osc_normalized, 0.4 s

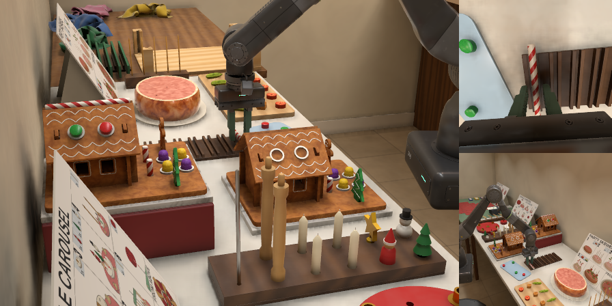R 581 -87 32, 0 0 -100, 96 28 0, 25. Base. Camera 562 1266 580, 3 -91 -40, -100 -3 0

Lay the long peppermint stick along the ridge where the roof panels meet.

[-0.007, 0.013, 0.032, 0.000, 0.001, -0.021, 0.84, 0.000, 0.000, 0.000]
